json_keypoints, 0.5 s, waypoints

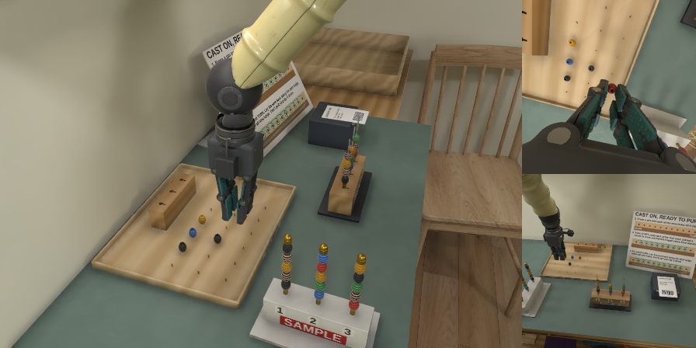R 765 -55 926, 1 0 -100, -100 -9 -1, 15. Base. Camera 454 513 1443, 35 -75 -57, -91 -42 0
{"arm": {"points": [763.3, -55.3, 1046.0, 782.0, -53.2, 926.2, 747.5, -56.5, 925.8]}, "base": [0.0, 0.0, 0.000]}

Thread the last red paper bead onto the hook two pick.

{"arm": {"points": [707.1, -169.5, 1116.0, 722.1, -168.0, 996.1, 692.8, -170.7, 996.0]}, "base": [0.2, 0.1, 0.001]}
